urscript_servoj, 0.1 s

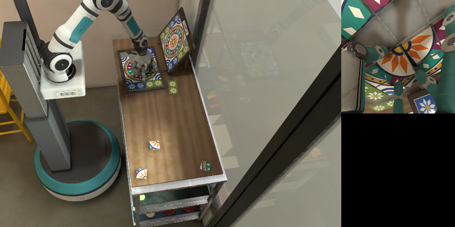R joints -25 41 116 -14 15 34, 516 193 50, 16 1 -99, 98 6 16, 61, tips 0 -40 147, 100 -32 139, 23 32 147, -21 29 144, -100 -32 139. Torso joints 745. Base. Camera 299 -1087 1539, 17 52 -83, 98 -18 9
servoj([-0.4301, 0.7088, 2.0246, -0.2407, 0.2617, 0.5997])
rq_move(157)
set_thumb([0.000, -0.040, 0.147])
set_index([0.100, -0.032, 0.139])
set_middle([0.023, 0.032, 0.147])
set_ring([-0.021, 0.029, 0.144])
set_little([-0.100, -0.032, 0.139])
set_torso([0.745])
set_base([0.000, 0.000, 0.0000])

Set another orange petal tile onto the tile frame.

servoj([-0.4239, 0.7240, 2.0169, -0.1836, 0.2637, 0.5388])
rq_move(146)
set_thumb([0.000, -0.041, 0.147])
set_index([0.099, -0.032, 0.140])
set_middle([0.023, 0.032, 0.146])
set_ring([-0.027, 0.037, 0.148])
set_base([0.000, 0.000, -0.0001])
